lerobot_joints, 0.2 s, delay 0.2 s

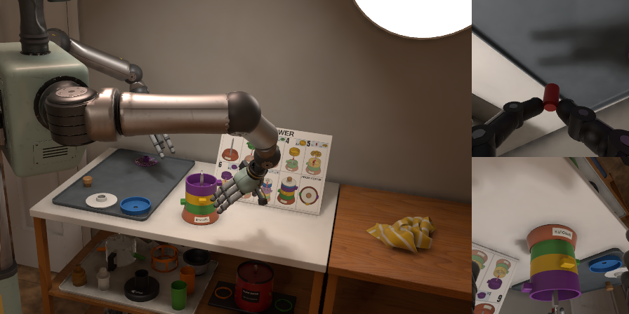R joints 96 30 -125 80 -30 30 -32, 604 -84 168, -4 54 -84, -100 -7 0, 126, tips 0 -75 145, 23 74 147, 0 74 147, -23 74 147. L joints 94 67 -117 92 -48 -7 20, 586 452 151, 34 -2 -94, 7 100 1, 10, tips 0 15 145, 23 -85 143, 0 -13 147, -23 -80 144. Torso joints 845. Base. Camera -217 -1292 937, 51 76 -39, 84 -53 6
{"right_j1.pos": 95.6, "right_j2.pos": 29.8, "right_j3.pos": -125.4, "right_j4.pos": 80.4, "right_j5.pos": -30.4, "right_j6.pos": 30.1, "right_j7.pos": -32.3, "right_grip.pos": 100, "right_thumb_x.pos": 0.0, "right_thumb_y.pos": -75.3, "right_thumb_z.pos": 145.1, "right_index_x.pos": 23.0, "right_index_y.pos": 73.7, "right_index_z.pos": 146.7, "right_middle_x.pos": 0.0, "right_middle_y.pos": 73.7, "right_middle_z.pos": 146.7, "right_ring_x.pos": -23.0, "right_ring_y.pos": 73.7, "right_ring_z.pos": 146.7, "left_j1.pos": 93.8, "left_j2.pos": 67.0, "left_j3.pos": -116.9, "left_j4.pos": 92.2, "left_j5.pos": -47.7, "left_j6.pos": -6.9, "left_j7.pos": 19.7, "left_grip.pos": 8, "left_thumb_x.pos": 0.0, "left_thumb_y.pos": 14.5, "left_thumb_z.pos": 144.8, "left_index_x.pos": 23.0, "left_index_y.pos": -84.8, "left_index_z.pos": 142.6, "left_middle_x.pos": 0.0, "left_middle_y.pos": -13.3, "left_middle_z.pos": 146.5, "left_ring_x.pos": -23.0, "left_ring_y.pos": -79.7, "left_ring_z.pos": 143.8, "t1.pos": 845.0, "forward.pos": 0.0, "left.pos": 0.0, "turn_left.pos": 0.0}

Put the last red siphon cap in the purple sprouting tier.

{"right_j1.pos": 95.5, "right_j2.pos": 29.8, "right_j3.pos": -125.4, "right_j4.pos": 80.4, "right_j5.pos": -30.3, "right_j6.pos": 30.0, "right_j7.pos": -32.3, "right_grip.pos": 100, "right_thumb_x.pos": 0.0, "right_thumb_y.pos": -75.3, "right_thumb_z.pos": 145.1, "right_index_x.pos": 23.0, "right_index_y.pos": 73.6, "right_index_z.pos": 146.8, "right_middle_x.pos": 0.0, "right_middle_y.pos": 73.6, "right_middle_z.pos": 146.8, "right_ring_x.pos": -23.0, "right_ring_y.pos": 73.6, "right_ring_z.pos": 146.8, "left_j1.pos": 96.8, "left_j2.pos": 57.7, "left_j3.pos": -115.8, "left_j4.pos": 98.9, "left_j5.pos": -52.4, "left_j6.pos": -10.1, "left_j7.pos": 29.3, "left_grip.pos": 0, "left_thumb_x.pos": 0.0, "left_thumb_y.pos": 9.5, "left_thumb_z.pos": 143.1, "left_index_x.pos": 23.0, "left_index_y.pos": -91.3, "left_index_z.pos": 138.6, "left_middle_x.pos": 0.0, "left_middle_y.pos": -5.7, "left_middle_z.pos": 143.5, "left_ring_x.pos": -23.0, "left_ring_y.pos": -83.0, "left_ring_z.pos": 142.3, "t1.pos": 845.9, "forward.pos": 0.2, "left.pos": -0.1, "turn_left.pos": 0.0}
